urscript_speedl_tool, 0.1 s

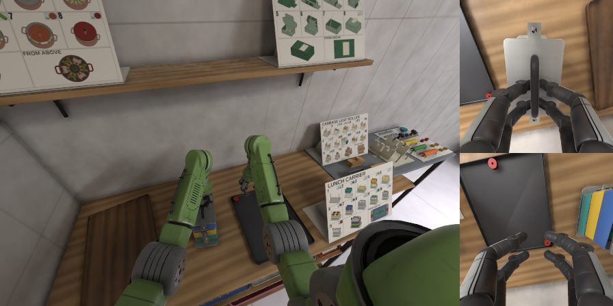R 99 628 483, 0 100 0, -99 0 -17, 27, tips 19 -21 147, 18 21 146, -18 21 147, -18 -21 147. L -124 650 432, -7 100 1, -99 -7 -13, 0, tips 18 10 146, 18 -5 145, -18 -6 145, -18 7 146. Base. Camera 1689, 0 65 76, 100 0 0

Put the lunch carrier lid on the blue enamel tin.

speedl(in_tool([0.000, 0.000, 0.000, 0.00, 0.00, 0.00]), a=5) # right
rq_move(201) # right
set_thumb([0.000, 0.000, 0.000]) # right
set_index([0.000, 0.000, 0.000]) # right
set_middle([0.000, 0.000, 0.000]) # right
set_ring([0.000, 0.000, 0.000]) # right
speedl(in_tool([-0.002, -0.001, 0.008, -0.01, 0.09, 0.01]), a=5) # left
rq_move(255) # left
set_thumb([0.000, -0.081, -0.030]) # left
set_index([0.000, 0.104, -0.064]) # left
set_middle([0.000, 0.100, -0.054]) # left
set_ring([0.000, -0.101, -0.054]) # left
set_base([0.000, 0.000, 0.00])
